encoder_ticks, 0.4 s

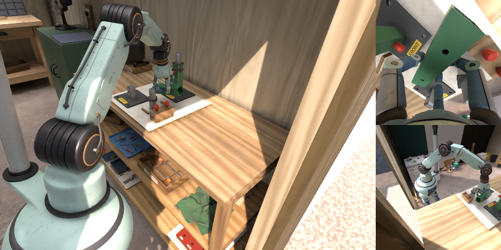R joints -19 39 72 -8 52 -154, 604 196 106, 17 -1 -99, -98 4 -17, 40, tips 0 -38 147, 17 13 144, -21 13 145. Torso joints 273. Base. Camera -240 -460 630, 70 43 -57, 55 -84 5
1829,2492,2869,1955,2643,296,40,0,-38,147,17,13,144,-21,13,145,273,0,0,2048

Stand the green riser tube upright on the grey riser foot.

1693,2440,2938,1646,2645,400,22,0,-17,140,6,3,137,-11,5,139,273,0,0,2048
